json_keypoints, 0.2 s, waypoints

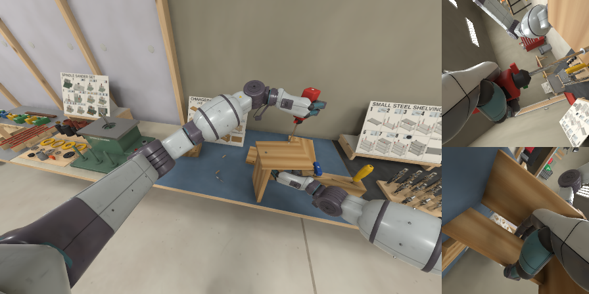R 747 -150 924, 97 24 1, -24 97 -1, 73, tips 21 10 153, 29 104 155, 6 104 155. L 794 -231 1195, 50 -86 -7, 85 51 -12, 0, tips 13 -57 141, 27 -38 131, 8 -44 98. Base. Head 13 41. Camera 202 19 1442, 74 17 -65, 22 -98 0
{"right": {"points": [630.3, -179.0, 923.6, 758.0, -194.8, 924.9, 735.3, -104.5, 923.7], "thumb": [21.0, 10.3, 153.5], "index": [29.3, 103.8, 154.6], "middle": [5.6, 104.0, 154.6]}, "left": {"points": [734.1, -128.0, 1203.9, 803.0, -226.3, 1194.1, 785.9, -236.4, 1196.5], "thumb": [13.2, -56.8, 140.7], "index": [27.4, -38.3, 131.2], "middle": [7.7, -44.3, 97.6]}, "base": [0.0, 0.0, 0.000], "head": [0.222, 0.714]}

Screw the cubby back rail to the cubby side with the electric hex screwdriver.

{"right": {"points": [629.7, -179.3, 923.6, 755.7, -187.4, 924.9, 736.0, -111.2, 923.7], "thumb": [23.2, 53.3, 145.5], "index": [28.9, 75.5, 150.6], "middle": [5.7, 88.9, 151.7]}, "left": {"points": [735.1, -127.2, 1198.0, 803.0, -226.4, 1189.9, 785.8, -236.3, 1192.5], "thumb": [17.4, -74.9, 132.8], "index": [26.8, -34.6, 127.8], "middle": [8.5, -38.5, 92.6]}, "base": [-0.1, 0.1, 0.000]}
